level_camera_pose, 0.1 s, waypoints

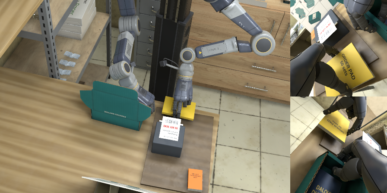R 74 1280 1080, -2 100 -6, 97 1 -24, 8, tips 15 35 124, 21 59 126, 4 58 125, -12 59 121, -28 61 109. L 224 1273 1100, 7 100 -1, 20 0 98, 94, tips 16 11 123, 24 -98 126, 7 -98 125, -10 -43 56, -22 -41 51. Base. Camera 2174, 5 74 67, 100 -6 0
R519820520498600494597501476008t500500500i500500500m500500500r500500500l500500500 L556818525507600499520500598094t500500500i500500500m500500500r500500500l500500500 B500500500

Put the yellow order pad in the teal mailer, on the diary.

R522820520498600493597500476007i500499500r499500500 L556818525507600499519500598081t501471505i499515502m500516500r500501500l501501501
